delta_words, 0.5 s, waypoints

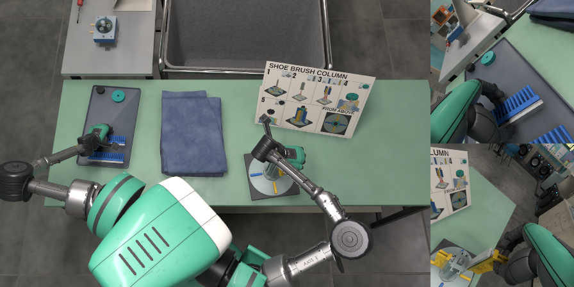R 254 1205 407, 1 100 3, 100 -1 9, 10, tips 15 34 124, 24 58 125, 6 59 125, -10 43 56, -22 42 51. L -440 1509 598, 0 100 0, -8 0 -100, 38, tips 15 -22 124, 24 -74 125, 6 -74 125, -10 -40 62, -21 -40 56. Base. Camera 1531, 1 93 36, 100 -1 0

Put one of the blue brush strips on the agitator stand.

R down 1 near 1 close 10t503521492i497489496m500489495r500500500l500500500 L right 1 up 48 near 1 close 15t503468489i498516496m499515495r500500496l500500497 B500500500
